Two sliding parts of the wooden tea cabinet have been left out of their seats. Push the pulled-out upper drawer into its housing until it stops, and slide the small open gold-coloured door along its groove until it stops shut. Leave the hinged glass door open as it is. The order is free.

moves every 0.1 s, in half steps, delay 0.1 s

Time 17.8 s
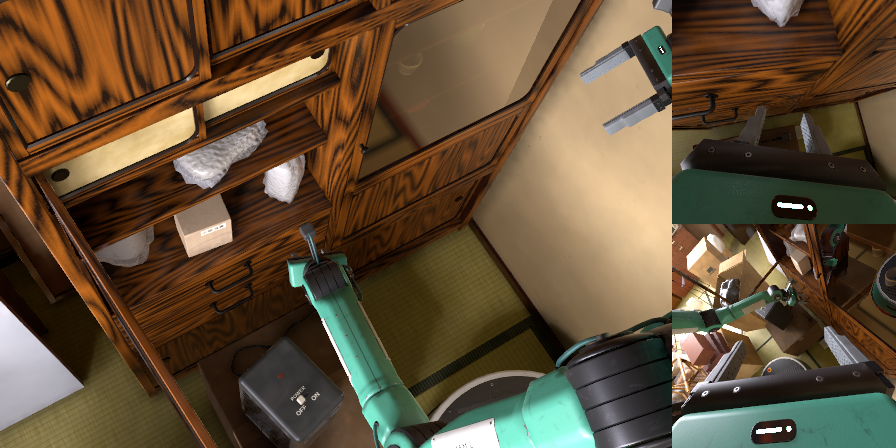C565 R619738412430567475495531595110e695776386 L519866397489581558598500519061e558789286

L527438469500500500539
L521448476
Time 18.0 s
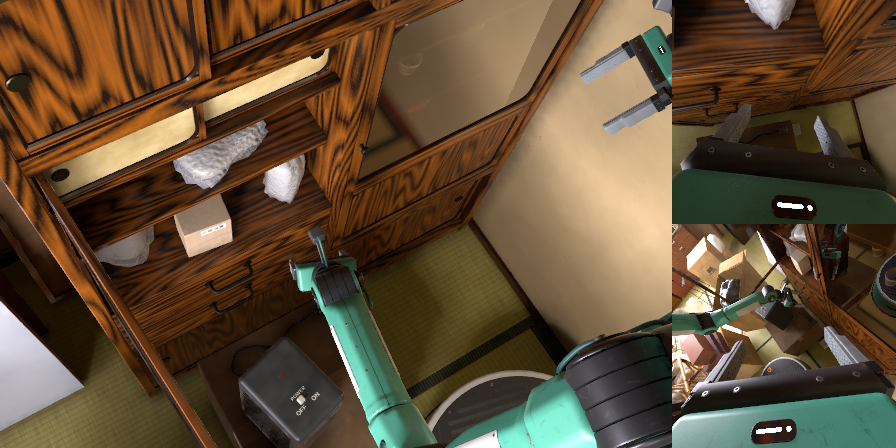C565 R619738412430567475495531595110e695776386 L522859393489581558598500519101e560789279

L513464486
L508478492
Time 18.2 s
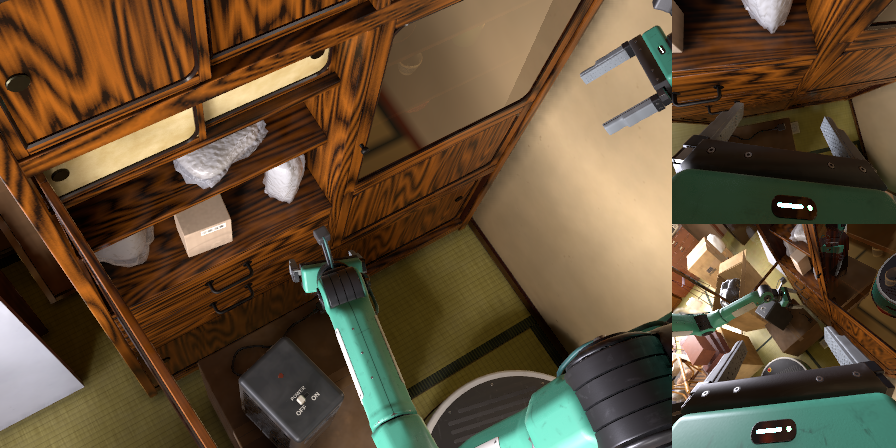C565 R619738412430567475496531595110e695776386 L524854391489581558598500519110e561788274

hold
L503496497
